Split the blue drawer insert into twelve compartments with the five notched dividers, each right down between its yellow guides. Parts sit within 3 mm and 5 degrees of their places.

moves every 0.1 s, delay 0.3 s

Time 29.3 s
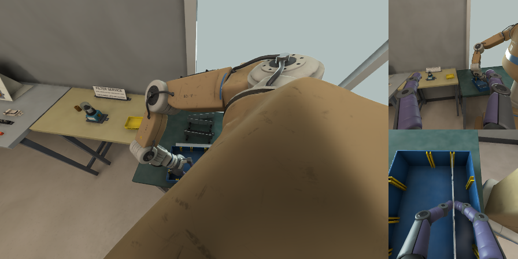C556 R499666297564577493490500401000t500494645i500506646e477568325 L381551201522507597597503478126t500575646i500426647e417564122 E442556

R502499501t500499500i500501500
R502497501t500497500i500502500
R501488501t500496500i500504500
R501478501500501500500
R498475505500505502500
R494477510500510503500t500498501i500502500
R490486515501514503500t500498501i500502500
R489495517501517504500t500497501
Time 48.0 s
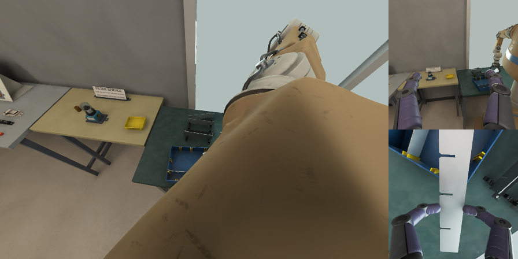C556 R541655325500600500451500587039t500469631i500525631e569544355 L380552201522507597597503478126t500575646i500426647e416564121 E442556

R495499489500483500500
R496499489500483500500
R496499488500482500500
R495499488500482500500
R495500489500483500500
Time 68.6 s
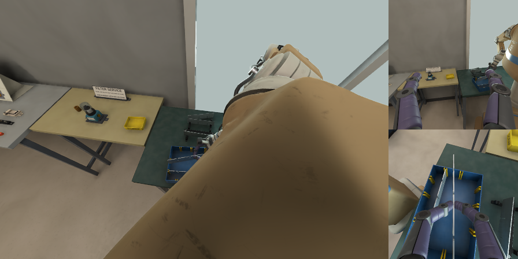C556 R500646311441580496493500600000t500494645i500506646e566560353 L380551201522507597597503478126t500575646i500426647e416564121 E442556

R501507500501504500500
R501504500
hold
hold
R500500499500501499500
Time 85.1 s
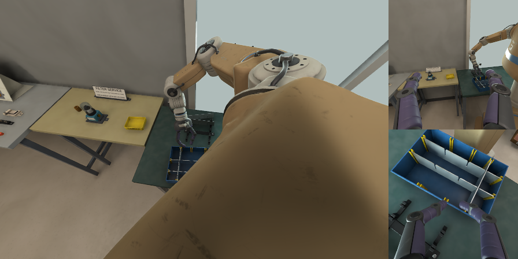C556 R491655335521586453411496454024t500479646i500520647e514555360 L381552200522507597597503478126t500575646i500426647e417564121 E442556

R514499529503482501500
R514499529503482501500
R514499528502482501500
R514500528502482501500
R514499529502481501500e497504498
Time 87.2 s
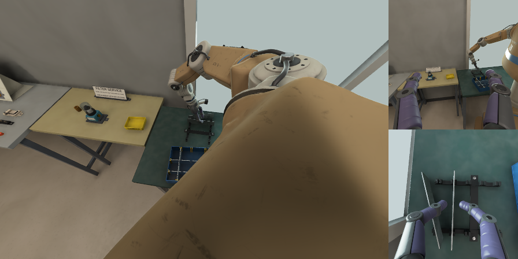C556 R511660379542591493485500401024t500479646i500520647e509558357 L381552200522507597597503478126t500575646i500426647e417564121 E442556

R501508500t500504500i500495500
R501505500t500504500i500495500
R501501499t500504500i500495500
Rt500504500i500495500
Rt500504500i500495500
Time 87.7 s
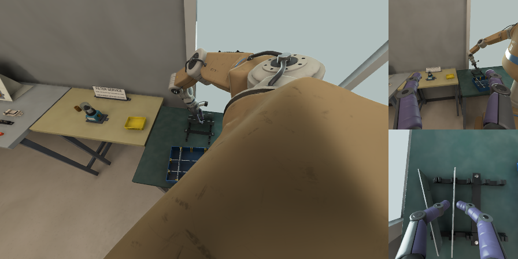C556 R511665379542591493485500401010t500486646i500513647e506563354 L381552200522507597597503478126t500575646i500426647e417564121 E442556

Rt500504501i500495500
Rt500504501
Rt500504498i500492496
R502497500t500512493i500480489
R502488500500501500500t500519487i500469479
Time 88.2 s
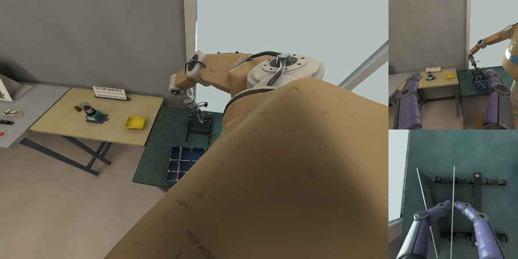C556 R511665379542591493485500401000t500491646i500507647e507563354 L381552200522507597597503478126t500575646i500426647e417564121 E442556

R501476499t500521487i500468479
R501465498t500521487
R502459495500502500500t500521488
R503469485500509500500
R503483474499515501500
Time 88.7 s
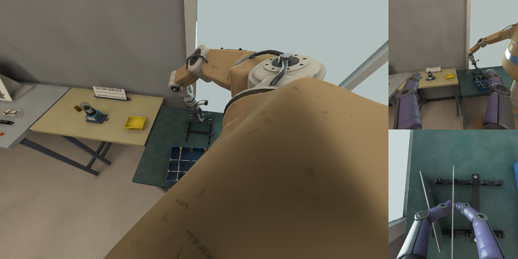C556 R511659379542591493484500401000t500493645i500505646e511555359 L381552200522507597597503478126t500575646i500426647e417564121 E442556

R503493469499518501500
R502497468499519502500e517496504
R503498468499519502500e516496504
R503499468499519502500e517497503
R503499468499519502500
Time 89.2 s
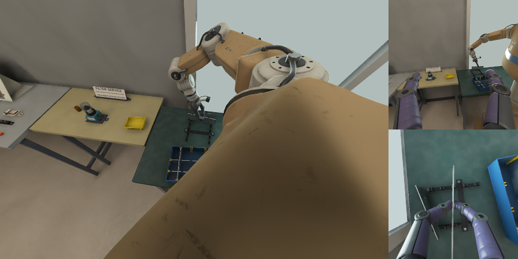C556 R511648367537592485462500407000t500493645i500505646e523547363 L381552200522507597597503478126t500575646i500426647e417564121 E442556

R503499467499519501500
R503499468500519501500
R503499468500519502500
R503499468500519502500
R503499468500518502500
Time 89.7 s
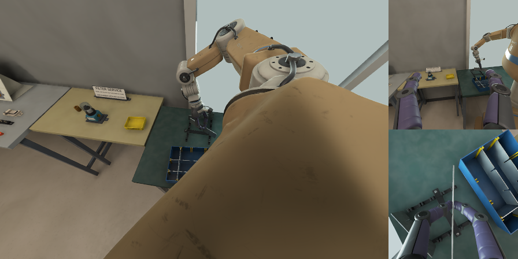C556 R512647350527592473432498426000t500493645i500505646e534547364 L381551200522507597597503478126t500575646i500426647e417564121 E442556

R503499467500519502500
R503499468500519502500
R503499468500518501500
R503498467501519501500
R503498468501519502500
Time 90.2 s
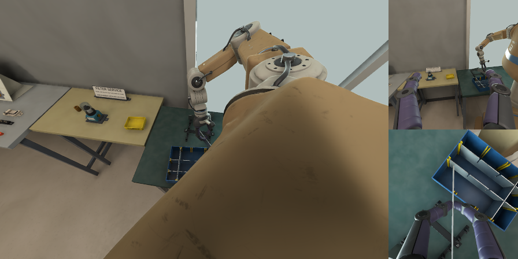C556 R512647332513594467411497455000t500493645i500505646e545548363 L381551200522507597597503478126t500575646i500426647e417564121 E442556

R503499468501519502500
R503500470501517501500
R503500473500515501500
R502500477500513501500
R502501482500511501500
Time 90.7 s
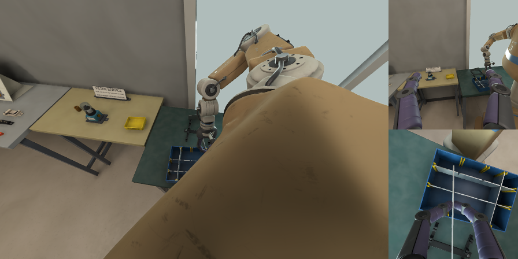C556 R513647314500594467401496488000t500493645i500505646e550550362 L381551200522507597597503478126t500575646i500426647e417564121 E442556

R502503488500507501500
R502504493500504500500
R502502497
R501500499
hold
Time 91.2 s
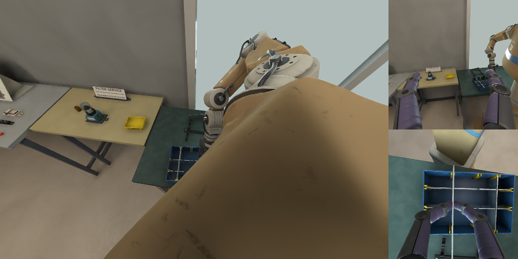C556 R513649304492595469400495508000t500493645i500505646e551553361 L381551200522507597597503478126t500575646i500426647e417564121 E442556

hold
R500499501500499498500
R499500502500499495500
R499503501
R500505500
R502506500
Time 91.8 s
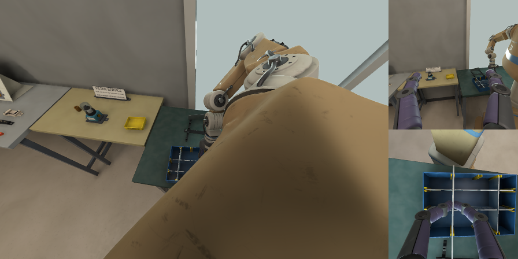C556 R513649304495595469400497508000t500493645i500505646e547554362 L381551200522507597597503478126t500575646i500426647e416564121 E442556

R502507500
R502507498
R501506497
R500509499499500500500
R501512500498500500500
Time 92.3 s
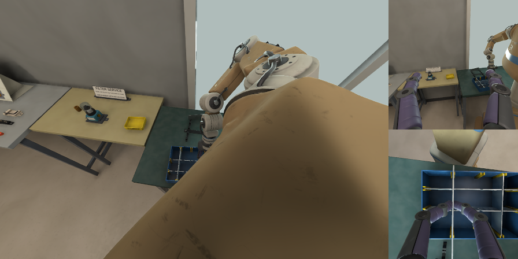C556 R513653304497595469400499508000t500493645i500505646e546557361 L381551200522507597597503478126t500575646i500426647e417564121 E442556

R502515502496500500500
R502516503494500500500
R501516502495500501500
R501515502497500501500
R501511501
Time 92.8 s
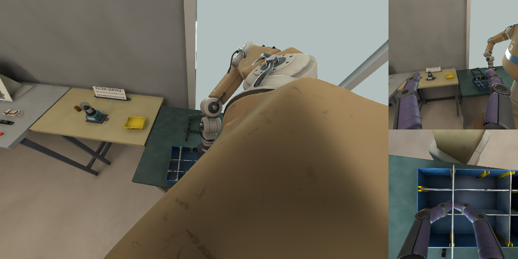C556 R513660304498593464400500508000t500493645i500505646e545560360 L381551200522507597597503478126t500575646i500426647e417564121 E442556

R501507500499500500500
hold
hold
hold
Rt500511495i500483492
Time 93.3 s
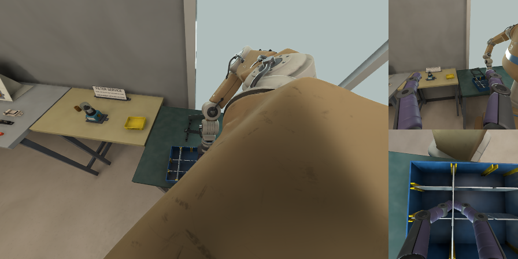C556 R513666305497591459400500508000t500493645i500505646e544563360 L381552200522507597597503478126t500575646i500426647e417564121 E442556

Rt500499500i500499500
R501499500t500498500i500502500
R501497500t500496500i500504500
R501488500t500490500i500512500
R501479502t500487500i500514500e503485505
R501475508500495500500t500492500i500511500e503482506
R501477516500490500500i500505500e502483505
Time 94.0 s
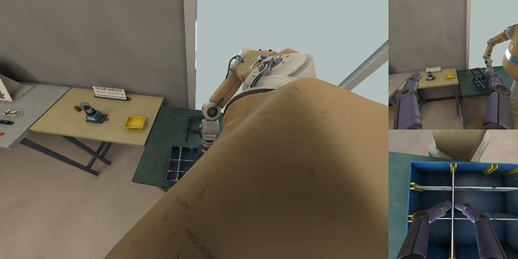C556 R513663305497591460400500508011t500485645i500512646e545561360 L381551200522507597597503478126t500575646i500426647e417564121 E442556

R500485523500486500500t500500501
R500494528500484500500
R500498531500482499500
R500499530500481499500
R500500530500481500500
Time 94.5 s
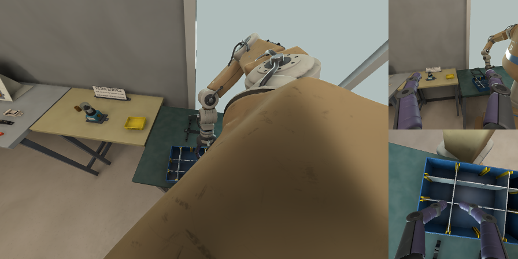C556 R513655317506592460401500485024t500479646i500520646e545554362 L381552200522507597597503478126t500575646i500426647e417564121 E442556

R500500530500482500500
R500499530500482500500
R500499530500482500500
R500499530500482499500
R500499530501481499500
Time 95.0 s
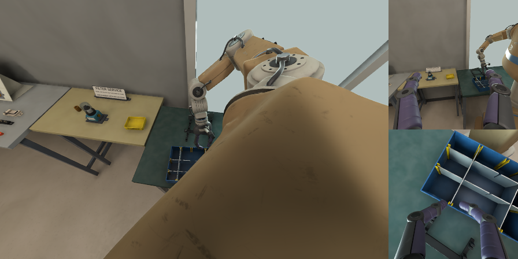C556 R513655332518591463411499455024t500479646i500520646e538552363 L381551200522507597597503478126t500575646i500426647e417564121 E442556

R500499530501481500500
R500500530500482500500
R500499530500482500500
R500499529501482500500e479496498
R500499530501481500500
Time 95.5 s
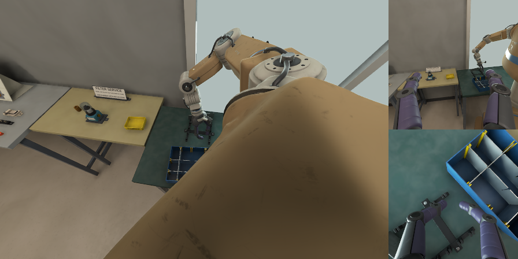C556 R513655348530591471431499427024t500479646i500520646e528552363 L381551200522507597597503478126t500575646i500426647e417564121 E442556

R500499530501482499500
R501499529501482499500
R500499529501481500500
R500499530500481500500
R501499530500482500500
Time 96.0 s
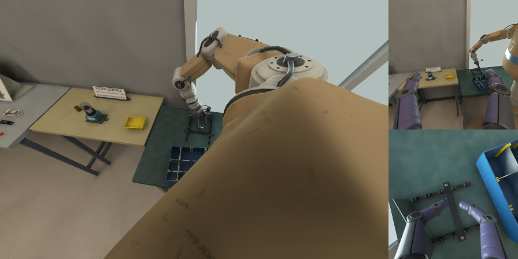C556 R513655365538591483460500409024t500479646i500520646e518551362 L381552200522507597597503478126t500575646i500426647e417564121 E442556

R501500529501482500500e490507495
R501500528501482500500e492509495
R501500526501483500500e491508496
R500501525501485500500e492508494
R500504520500488500500e491512492
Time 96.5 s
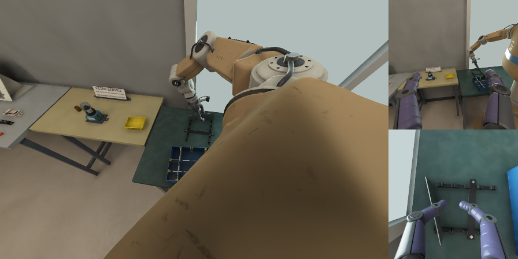C556 R512655383542591498496500400024t500479646i500520646e512553359 L381552200522507597597503478126t500575646i500426647e417564121 E442556

R501507514500490500500e492515492
R501509508e494515491
R502508502
hold
R501500499
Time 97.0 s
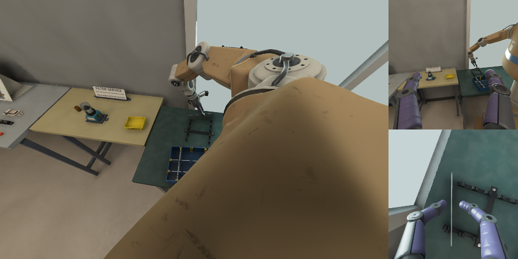C556 R512659392542591505513499401024t500479646i500520646e508560356 L381552200522507597597503478126t500575646i500426647e417564121 E442556

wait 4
R502499499
hold
hold
R502498499
hold
hold
R503505500500498500500t500506500i500496501
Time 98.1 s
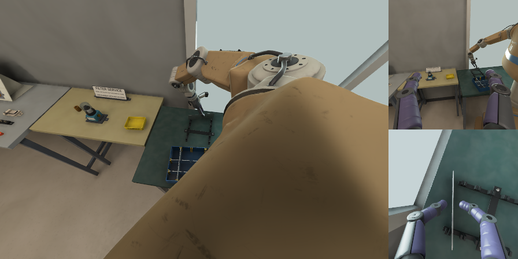C556 R512660392542591505513500401024t500479646i500520646e508561355 L381552200522507597597503478126t500575646i500426647e417564121 E442556

R504512500
R503513500t500506500i500495500
R501510500500499500500t500506500i500494500
R501505499t500505500i500494500
Rt500506500i500494500
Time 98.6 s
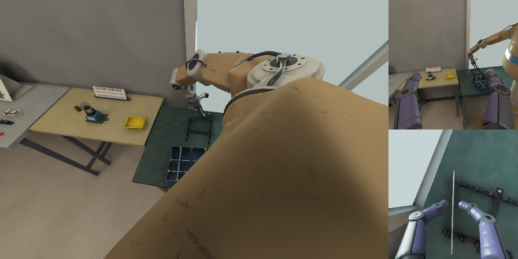C556 R513663392542591506515500401017t500484646i500517647e506565353 L381552200522507597597503478126t500575646i500426647e417564121 E442556

Rt500506500i500494500
Rt500505500i500494500
Ri500494500
Rt500508496i500487494
Rt500516490i500475485
